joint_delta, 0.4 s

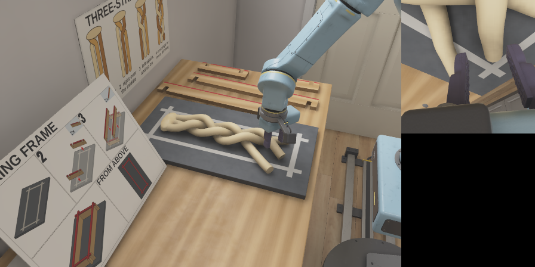R joints -23 30 -9 120 -1 36 39, 476 118 71, 0 -1 -100, -64 -77 0, 38. Torso joints 498. Base. Camera 387 884 687, 27 -74 -62, -94 -35 0

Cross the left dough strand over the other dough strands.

R411511498462490532566500
